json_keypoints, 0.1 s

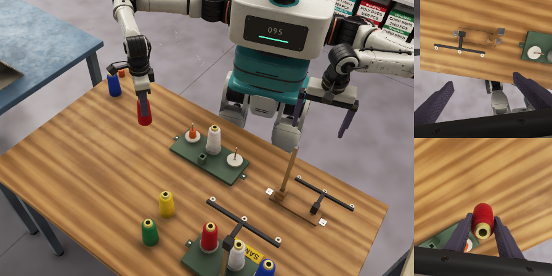R 396 -380 179, 1 -1 -100, -84 -55 0, 45. L 392 202 286, 0 0 -100, 0 -100 0, 128. Base. Camera 1241 91 1144, -62 -17 -76, -30 95 3
{"right": {"points": [394.6, -378.9, 299.5, 422.7, -362.2, 179.6, 368.7, -397.8, 179.4]}, "left": {"points": [391.6, 202.1, 406.0, 391.7, 128.0, 286.0, 391.4, 276.0, 286.0]}, "base": [0.0, 0.0, 0.000]}

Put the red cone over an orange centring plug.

{"right": {"points": [381.7, -331.8, 311.5, 400.8, -317.4, 191.4, 362.3, -346.8, 191.6]}, "left": {"points": [391.7, 202.3, 405.9, 391.9, 128.2, 286.0, 391.6, 276.2, 285.8]}}
